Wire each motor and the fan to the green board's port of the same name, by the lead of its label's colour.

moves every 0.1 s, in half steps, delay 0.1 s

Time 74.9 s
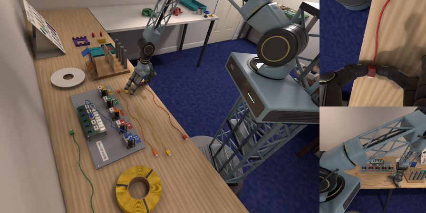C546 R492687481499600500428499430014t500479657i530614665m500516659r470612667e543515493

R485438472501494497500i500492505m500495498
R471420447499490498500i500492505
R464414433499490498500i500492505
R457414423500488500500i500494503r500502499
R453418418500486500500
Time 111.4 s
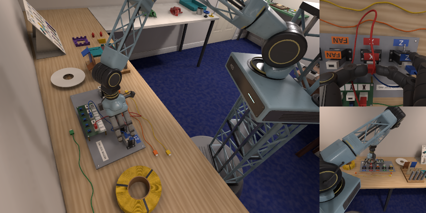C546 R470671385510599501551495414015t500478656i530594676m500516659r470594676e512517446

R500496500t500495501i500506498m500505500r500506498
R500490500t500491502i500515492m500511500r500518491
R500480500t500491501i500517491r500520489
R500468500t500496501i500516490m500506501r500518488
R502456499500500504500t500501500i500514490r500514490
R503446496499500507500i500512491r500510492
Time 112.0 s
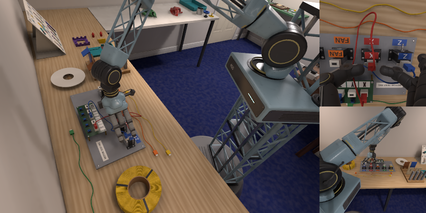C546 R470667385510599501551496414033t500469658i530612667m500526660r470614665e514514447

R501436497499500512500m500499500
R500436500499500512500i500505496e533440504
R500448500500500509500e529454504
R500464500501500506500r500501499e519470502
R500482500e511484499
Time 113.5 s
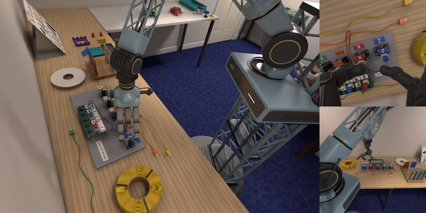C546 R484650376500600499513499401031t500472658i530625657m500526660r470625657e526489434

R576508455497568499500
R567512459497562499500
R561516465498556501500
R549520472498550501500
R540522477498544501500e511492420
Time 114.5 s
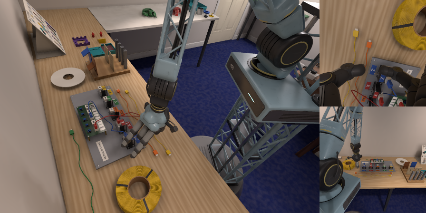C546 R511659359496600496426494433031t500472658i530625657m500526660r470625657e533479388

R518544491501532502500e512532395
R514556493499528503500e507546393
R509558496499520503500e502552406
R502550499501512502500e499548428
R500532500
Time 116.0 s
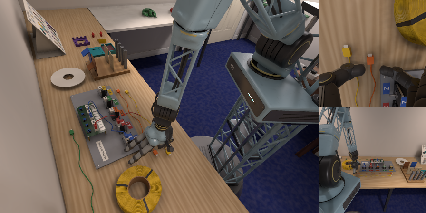C546 R516682357494600498410494457031t500472658i530625657m500526660r470625657e533498353

R501528502
R502520499
R502514499
R500510500
Rt500500502
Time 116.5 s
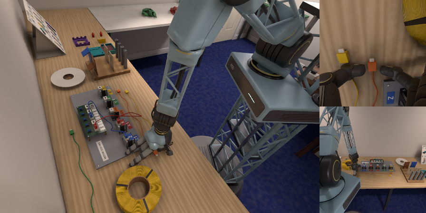C546 R516688358494600498410494457030t500472656i530625657m500526660r470625657e531505349

hold
Rt500499503
hold
Rt500500503m500498500
R496508497t500503502m500495500
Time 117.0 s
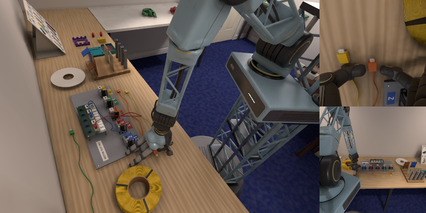C546 R517688358495600498410494457029t500473656i530625657m500525660r470625657e531504349

hold
R494508496m500495500
Rt500502502m500495500
Rt500502502m500495500
Rt500503502m500495500
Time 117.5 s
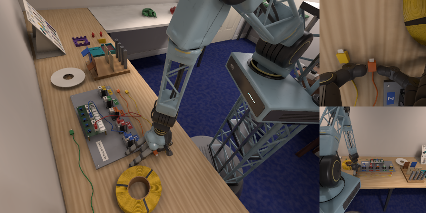C546 R516688358495600498410494457020t500475656i530625657m500519660r470625657e530504350

Rm500495500
Rt500503502m500495500
Rt500500501m500498499
Rt500502500i500498502m500495497r500496504
Rt500504499i500493506m500492496r500493506
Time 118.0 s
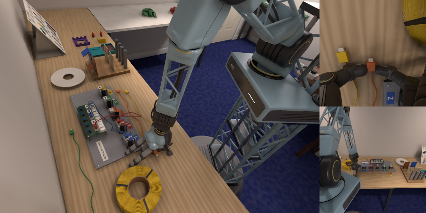C546 R516688358495600498410494457015t500477656i530625657m500515660r470624657e531504350

Ri500491508r500493506
Ri500491507r500493506
Rt500504500i500492506r500492506
R500504500i500493505
R500498500m500494497r500492506
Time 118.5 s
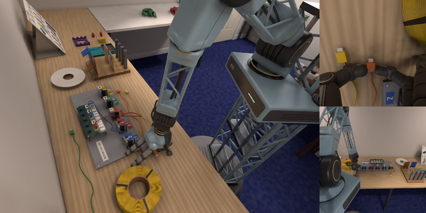C546 R516688357493600497410493457013t500477656i530611668m500514660r470621660e531505348

R504486503t500503500i500498502r500492506
R511464515501498497500r500492506
R520442528501494497500m500495497r500492505
R528428551500488500500i500499500m500495498r500492505
R535424570500484500500i500498501r500492505
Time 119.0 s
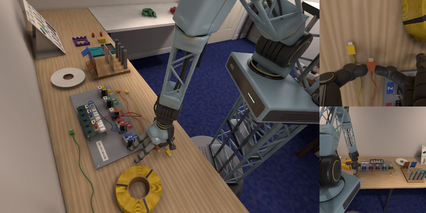C546 R518680361494600497411493454013t500477657i530608670m500514660r470610668e534498352

R530426583501482497500i500497501r500492505e521428568
R518432593501482497500i500496502r500492504e512434585
R501442597501480497500e503444596
R490452596502482499500i500496502e499454591
R478462594502484499500e499466578
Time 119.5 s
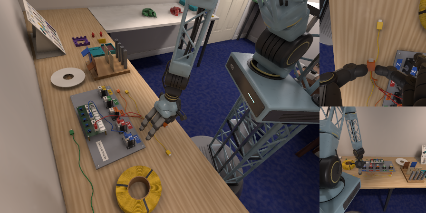C546 R523662384495600496420493440014t500477657i530603672m500514660r470599674e539480368

R469468590502484499500i500497501m500495498r500501500e501478553
R462472589501484497500e502490523
R452472589501484497500e498498510
R441472590502482499500e492504511
R424474587502480499500
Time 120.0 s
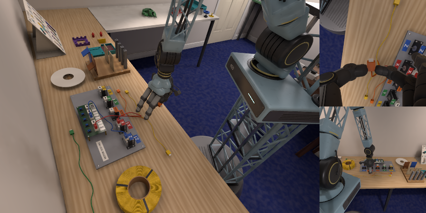C546 R514653407496600496430494429014t500477657i530599674m500514660r470600674e540475380

R412478575502480499500
R401480558502482499500
R394484543503482501500
R387488533503480501500
R385494528503480501500e463544497
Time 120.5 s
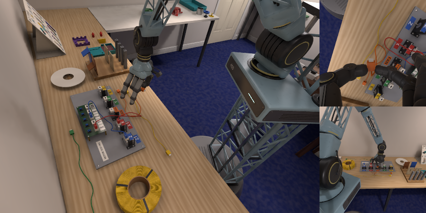C546 R490648424498600496443495418014t500477657i530599674m500514660r470600674e534480380

R386500525501482502500
R388504529501484502500
R390510534501484502500
R393518535501482502500
R397524540501482502500e451564537
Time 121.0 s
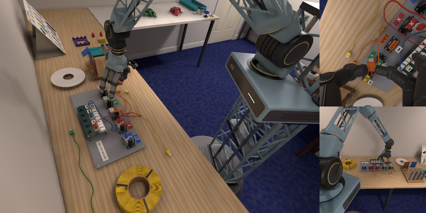C546 R460649432499600497458497409014t500477657i530599674m500514660r470600674e523494381

R402530544501482502500
R405534547501484502500
R412538544499484503500
R423542539499486503500
R439546531499490503500
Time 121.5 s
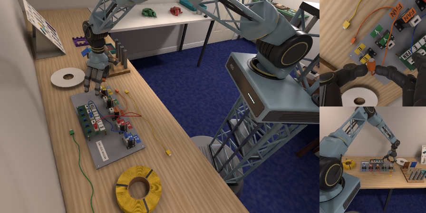C546 R436657443500600497472497404014t500477657i530599674m500514660r470600674e510514391

R462550518501494502500
R482546509e487534519
R495534503e493518514
R501518502499500503500e497506508
R502508499
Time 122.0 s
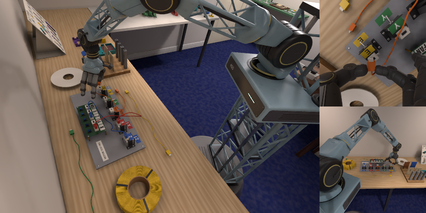C546 R429668447500600497476497403014t500477657i530599674m500514660r470600674e504527398

hold
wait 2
R500500500
R500502500501500502500i500501500m500497499r500501499
R500506500502500504500t500502499i500503498r500503498
R499510498502500508500i500505497r500505497
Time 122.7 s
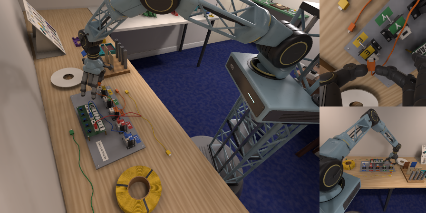C546 R429669447499600497476497403014t500477657i530600674m500514661r470600674e504527398

R499512498502500510500t500501500i500507496m500497499r500507496
R499514498502500510500i500507496r500507496
R498514496i500507496m500498499r500507496
R499512498i500505497r500505497
R498508501501500502500i500504497r500504497
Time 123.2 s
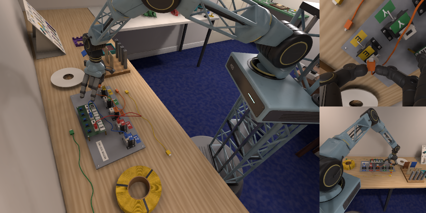C546 R428672447492600499476497403014t500477657i530608669m500515661r470608669e504526397

R500508500i500503498r500503498
Ri500503498r500503498
hold
Ri500502499r500502499
hold
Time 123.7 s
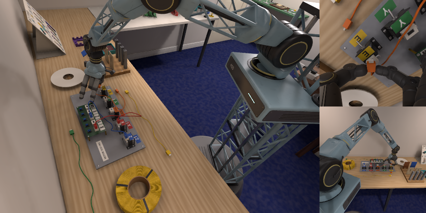C546 R428673447491600499476497403014t500477657i530614665m500515660r470614665e504527397

hold
R501504502500500504500
R501506502502500508500
R503506501502500510500
R502506499502500508500
hold
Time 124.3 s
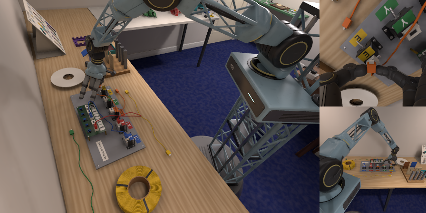C546 R428673447487599500476497403014t500477657i530615665m500515660r470615665e505525398

hold
hold
R502496499m500497498
R500490500501502502500t500503499i500495503m500495498r500498502
R499482503501510506500i500493505r500495503
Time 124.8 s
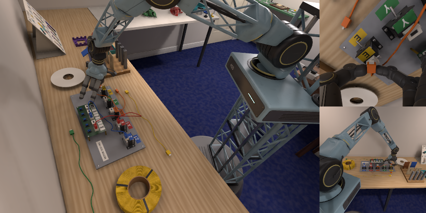C546 R428673447485599500476497403014t500477657i530615665m500515660r470615665e505523398

R497480508503522512500t500504498i500492505m500494497r500494504
R495486513504536518500i500492505
R494494516508546523500i500492504r500493504
R493500519511550523500t500504499i500493504r500493504e508492470
R493500519514552524500i500494503r500494504e507502455
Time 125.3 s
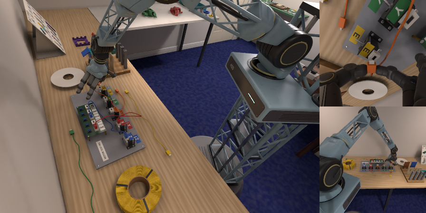C546 R427670450474596509454496411013t500478657i530604672m500514660r470608669e507519395

R493500519516552524500m500494498r500494503
R494500516518550520500
R496504515517544518500
R496508511516538515500i500498501r500497501
R499514507513526509500
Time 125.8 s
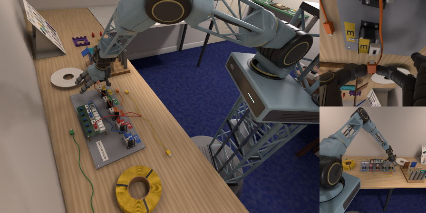C546 R425670455466588534421494439013t500478657i530599674m500515661r470599674e508528375

R501516493
R504512489499502498500
R505504491490500494500
R506496493481498487500
R505490491472496482500
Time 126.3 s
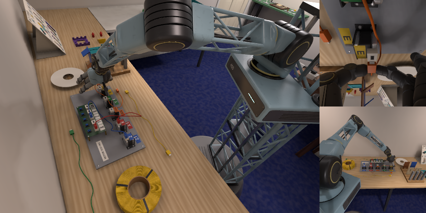C546 R426673455469586540414494449013t500478657i530597675m500515661r470597675e510540363

R507486492466498479500e481464573
R506488490465498477500
R506490488462498476500
R507494486461498474500
R507496492467498478500
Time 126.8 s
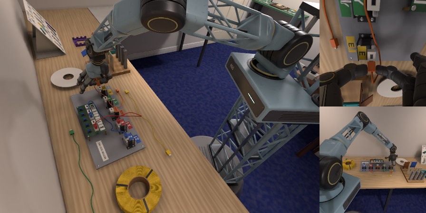C546 R428671451485598514415494448013t500478657i530597675m500515661r470597675e506533379

R506498495474498483500
R505498496484498490500
hold
hold
hold
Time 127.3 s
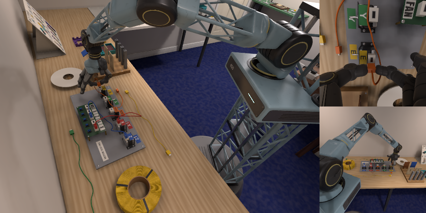C546 R429670449498600495415496448013t500478657i530597675m500515661r470597675e503535391

hold
hold
R501500497
hold
hold
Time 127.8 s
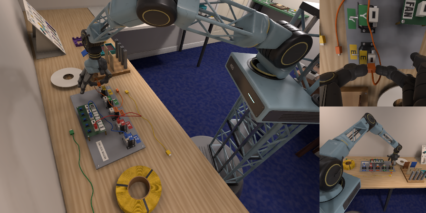C546 R429670449498600495415495448013t500478657i530597675m500515661r470597675e503535391

hold
R500498500t500504498m500492496
R500492500t500505497m500491495
R498480501t500506497i500499501m500490495r500499501
R500464500i500498501r500498501
R499446498
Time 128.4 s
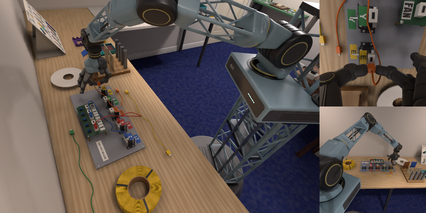C546 R429668449498600495415495448013t500478657i530597675m500514661r470597675e503534390

R500430496500496500500
R497424484500482500500i500499500e519446489
R497430470500468500500e520448486
R496448455503452501500e520454482
R496466444504438503500
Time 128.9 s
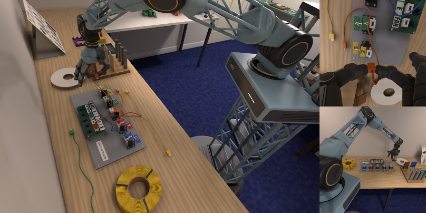C546 R429652446497600495422495438012t500478657i530594676m500514661r470595676e507522387

R494484436504432503500
R494494436502432504500
R492498437502432504500
R494500436501432502500
R495502434501432502500e510482493
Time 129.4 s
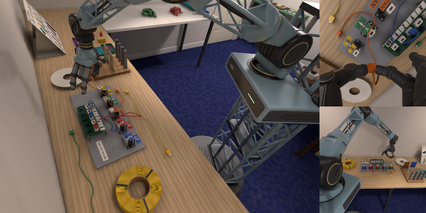C546 R427647430497600496470495405012t500478657i530594676m500514661r470595676e511514382

R493504435500432504500
R493508439498432505500
R496520440497436504500
R495536447497444504500
R496552460497456504500
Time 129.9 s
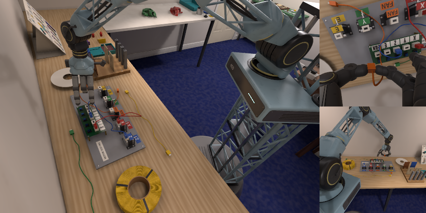C546 R425649414497600494530495405012t500478657i530594676m500514661r470595676e513512381

R498564477498472501500
R498568487500486500500
R500560496e483536510
R500548500e488526512
R501530502e491518509
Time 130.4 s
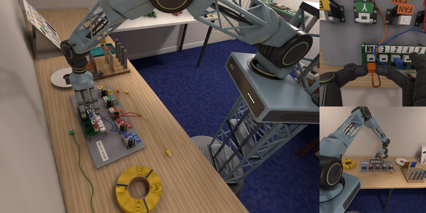C546 R425665407498600493552495415012t500478657i530595676m500514661r470595676e509521382

R500518500e496510502
Re498502501
hold
hold
hold
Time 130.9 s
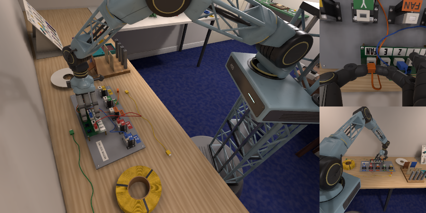C546 R425669407497600492552495415012t500478657i530595676m500514661r470595676e508523383

hold
hold
hold
R501500502
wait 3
Rt500507498i500502499m500487493r500502499
R501502497t500512495i500504498m500479488r500504498
R501506497t500516492i500503499m500474482r500503499
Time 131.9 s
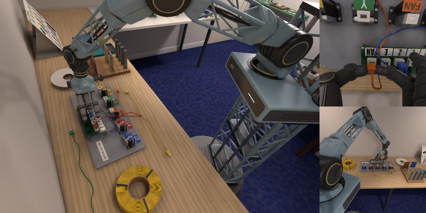C546 R425669408497600492552495414012t500478657i530595676m500514661r470596676e508523383

R501508497499500498500t500517491i500501500m500473482r500501500
R500506500i500498501r500498501
R501504502r500497501
R500504500r500497501
hold
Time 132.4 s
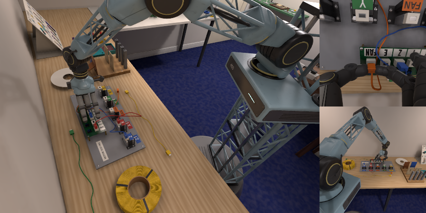C546 R425670407498600492552494415011t500479657i530596676m500513660r470596676e507524383

hold
hold
hold
hold
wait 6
R500502500502500499500
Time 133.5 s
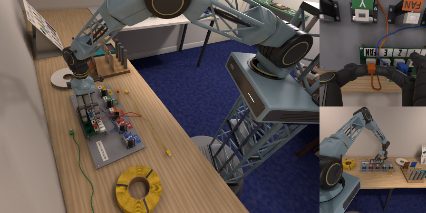C546 R425670407498600492552494415011t500479658i530596676m500513660r470595676e507525383

R500500500503500496500
R498498501506500493500
R498500501
R498502501503500496500
R500504500
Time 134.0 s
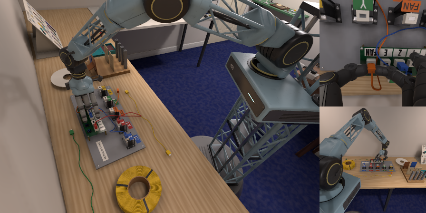C546 R425670407502600495551494414011t500479658i530596676m500513659r470595676e507527381

R500506500
hold
hold
hold
hold
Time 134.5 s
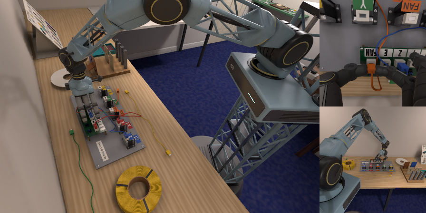C546 R425671407502600495551494414011t500478658i530596676m500513659r470595676e507528381

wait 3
R501504502
R501506502501498497500t500519489i500499501m500472482
R502508499503498496500m500471482
R500514500
R501518502
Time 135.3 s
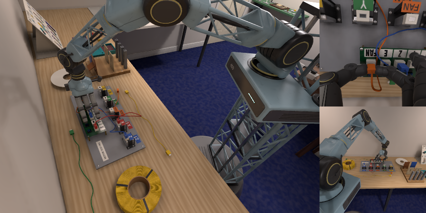C546 R425671407504600496552495415011t500478658i530595676m500513659r470595676e507529380

R502522504
R502522504
R501524502
R501526502
R501524502
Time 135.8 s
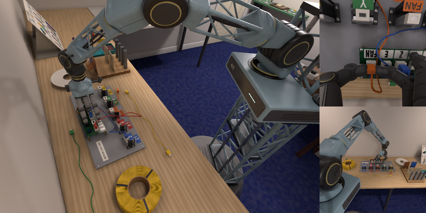C546 R425673407504600496552494415011t500478657i530595677m500513658r470596675e506530380

R501522502
R501514502
R501508502
R501506502
hold
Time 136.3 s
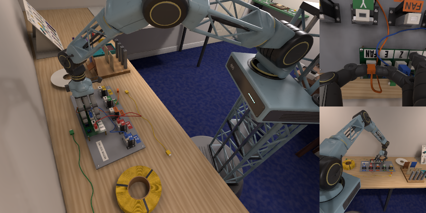C546 R425672407504600496552494415011t500478658i530595677m500513658r470596675e506530380

R500508500
hold
Rm500472482
R501504502t500513493i500508496m500480489r500505497
R503500501t500502498i500520488m500498497r500513493
Rt500494501i500521487m500511501r500522487
Rt500493501i500516489m500513502r500522486
Rt500493501i500513490m500514502r500517488
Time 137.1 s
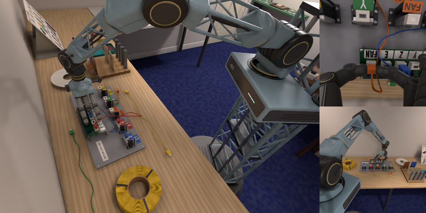C546 R425672407504600496552495415022t500475658i530615665m500520659r470616664e506530380

Rt500497500i500509493m500511502
R500494500i500507495m500508501
R500488500
R501478497m500504501
R501468497
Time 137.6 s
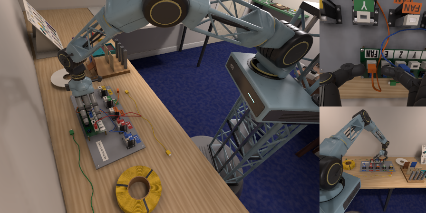C546 R425671408504600496552495415034t500472658i530625657m500529660r470623658e507529380

R500456500501500502500m500501501
R501446502504500503500
R500436500504500505500m500497500
R501434497504500505500m500496499e523452487
R501446502504502505500e516462492
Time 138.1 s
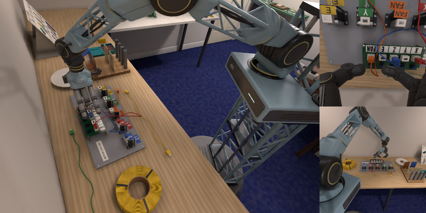C546 R425658407501600498552498415034t500472658i530625657m500529661r470623658e510520377

R500464504e513476494
R499484503503500501500e505490496
Rm500499500
hold
hold
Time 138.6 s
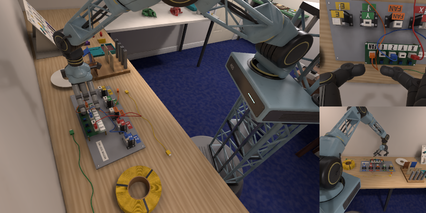C546 R425651408500600500552501414031t500472658i530625657m500526660r470623658e513514375

R501498497
R501496497
R502484499
R506470504
R521450512
R541438525501500497500
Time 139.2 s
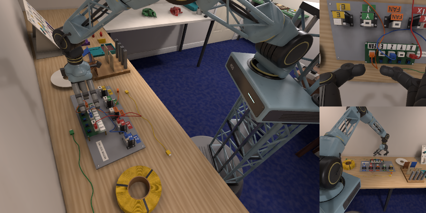C546 R425648408499600500552501414030t500472658i530625657m500526660r470623658e515512375

R560440538
R572454545
R565470540501500497500e529446515
R545482530
R523492516
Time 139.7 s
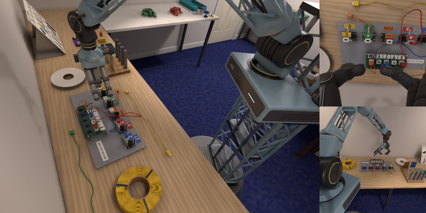C546 R440635416500600501552501415030t500472658i530625657m500526660r470623658e523496376

hold
hold
hold
hold
hold
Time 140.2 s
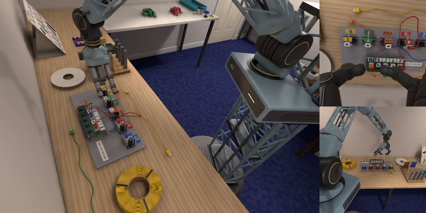C546 R443634418501600501552500415030t500472658i530625657m500526660r470623658e524494377

R500502500
R499504498498502501500
R498504496496502502500
R500504496496504502500
R500506496495504503500
R499508494495504503500
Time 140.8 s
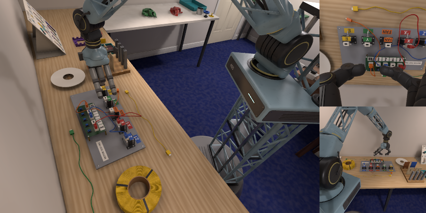C546 R443635417500600499550499414030t500472658i530625657m500526660r470623658e524494378

R497508495493504503500e499494521
R498510492493506503500e499492525
R498510492491506504500
R498510490489506505500
R497510488489508505500
